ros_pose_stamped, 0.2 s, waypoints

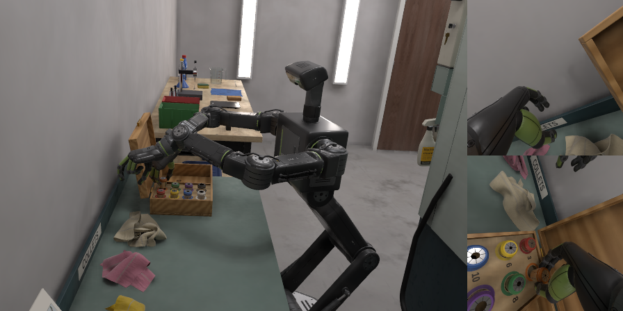R 571 -140 98, 0 -28 -96, 92 38 -11, 25, tips 15 22 124, 23 62 125, 6 62 126, -10 43 56, -22 41 51. L 703 73 206, 35 0 -94, -94 0 -35, 45, tips 15 -17 125, 24 -77 126, 6 -77 126, -10 -40 66, -21 -39 60. Base. Camera 797 1400 792, -30 -89 -35, -95 30 7
right_pose: {position: {x: 0.5706, y: -0.1402, z: 0.0982}, orientation: {x: 0.544, y: 0.827, z: -0.119, w: 0.077}}
right_gripper: {position: 0.0249}
right_thumb: {thumb_x: 0.0153, thumb_y: 0.0221, thumb_z: 0.1240}
right_index: {index_x: 0.0233, index_y: 0.0622, index_z: 0.1251}
right_middle: {middle_x: 0.0057, middle_y: 0.0617, middle_z: 0.1256}
right_ring: {ring_x: -0.0101, ring_y: 0.0433, ring_z: 0.0556}
right_little: {little_x: -0.0221, little_y: 0.0415, little_z: 0.0506}
left_pose: {position: {x: 0.7034, y: 0.0731, z: 0.2062}, orientation: {x: -0.697, y: 0.695, z: -0.124, w: 0.127}}
left_gripper: {position: 0.0455}
left_thumb: {thumb_x: 0.0146, thumb_y: -0.0165, thumb_z: 0.1246}
left_index: {index_x: 0.0239, index_y: -0.0770, index_z: 0.1256}
left_middle: {middle_x: 0.0063, middle_y: -0.0770, middle_z: 0.1256}
left_ring: {ring_x: -0.0095, ring_y: -0.0401, ring_z: 0.0655}
left_little: {little_x: -0.0212, little_y: -0.0387, little_z: 0.0595}
base: {forward: 0.0000, left: 0.0000, turn_left: 0.000}

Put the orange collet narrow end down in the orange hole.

right_pose: {position: {x: 0.5719, y: -0.1366, z: 0.0979}, orientation: {x: 0.544, y: 0.827, z: -0.119, w: 0.077}}
right_gripper: {position: 0.0101}
right_thumb: {thumb_x: 0.0159, thumb_y: 0.0391, thumb_z: 0.1201}
right_index: {index_x: 0.0217, index_y: 0.0514, index_z: 0.1213}
right_middle: {middle_x: 0.0055, middle_y: 0.0550, middle_z: 0.1228}
right_ring: {ring_x: -0.0102, ring_y: 0.0435, ring_z: 0.0556}
right_little: {little_x: -0.0217, little_y: 0.0414, little_z: 0.0505}
left_pose: {position: {x: 0.7032, y: 0.0728, z: 0.2064}, orientation: {x: -0.697, y: 0.695, z: -0.124, w: 0.127}}
left_gripper: {position: 0.0457}
left_thumb: {thumb_x: 0.0148, thumb_y: -0.0162, thumb_z: 0.1246}
left_index: {index_x: 0.0238, index_y: -0.0777, index_z: 0.1256}
left_middle: {middle_x: 0.0063, middle_y: -0.0771, middle_z: 0.1256}
left_ring: {ring_x: -0.0095, ring_y: -0.0402, ring_z: 0.0653}
left_little: {little_x: -0.0208, little_y: -0.0388, little_z: 0.0590}
